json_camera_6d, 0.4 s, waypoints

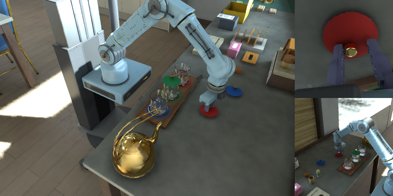R 279 29 889, 2 75 66, -73 46 -50, 30. Camera 660, 1 -73 -68
{"arm": {"position": [0.279, 0.029, 0.889], "rotation": [0.682, 0.468, -0.562, -0.731, 0.461, -0.503], "gripper": 0.030}}

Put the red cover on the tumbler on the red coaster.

{"arm": {"position": [0.278, 0.030, 0.890], "rotation": [0.681, 0.477, -0.556, -0.732, 0.459, -0.503], "gripper": 0.000}}
